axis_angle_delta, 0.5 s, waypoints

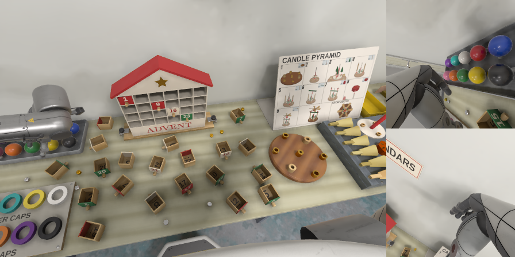R 580 -324 581, 0 0 -100, 100 0 0, 104, tips 9 -10 133, 25 112 135, 7 113 135, -11 113 131. L 544 443 118, -43 35 -83, -63 -78 0, 37, tips 13 -14 134, 16 -88 135, 7 -47 80, -11 -43 71. Base. Camera 129 -13 660, 59 -11 -80, -18 -98 0

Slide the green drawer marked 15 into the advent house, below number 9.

right position: 0.0 -0.1 0.0; rotation: 0.96 0.27 -0.06 0.1
left position: -2.0 -3.3 -5.0; rotation: 0.09 0.25 -0.97 0.5; gripper: 3.8; thumb: 0.0 0.0 0.0; index: 0.0 0.1 0.0; middle: 0.0 0.0 0.1; ring: 0.0 0.0 0.0
base: 0.0 0.0 0.0
